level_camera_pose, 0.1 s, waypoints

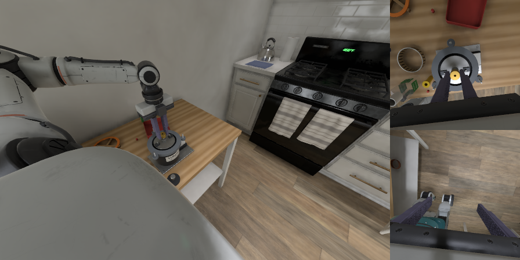R 315 208 -55, 0 100 0, 71 0 -71, 128. L -144 397 416, 0 100 1, 71 -1 71, 27. Base. Head 45 42. Camera 563, 0 67 74, 100 0 0
R579552236500600500571500429128 L464599354500600501571499571027 B500500500 E500500

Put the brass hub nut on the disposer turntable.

L464601354500600501570499571000 B501500500
